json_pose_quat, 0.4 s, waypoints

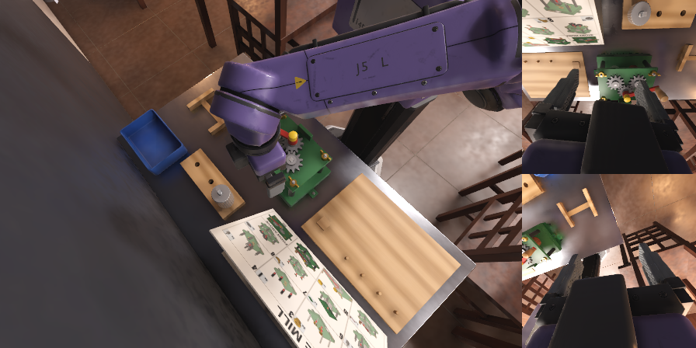R 504 -338 389, 0 0 -100, 0 -100 0, 94. L 529 171 290, 0 0 -100, 0 -100 0, 94. Base. Camera 588 342 736, -11 -34 -93, -88 46 -6
{"right": {"position": [0.504, -0.338, 0.389], "rotation": [0.000, 1.000, 0.000, -0.001], "gripper": 0.094}, "left": {"position": [0.529, 0.171, 0.290], "rotation": [0.000, 1.000, 0.000, -0.001], "gripper": 0.094}, "base": [0.000, 0.000, 0.000]}

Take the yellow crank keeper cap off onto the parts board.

{"right": {"position": [0.503, -0.339, 0.389], "rotation": [0.000, 1.000, 0.000, 0.000]}, "left": {"position": [0.527, 0.171, 0.291], "rotation": [0.000, 1.000, 0.000, 0.000]}, "base": [0.000, 0.000, 0.145]}
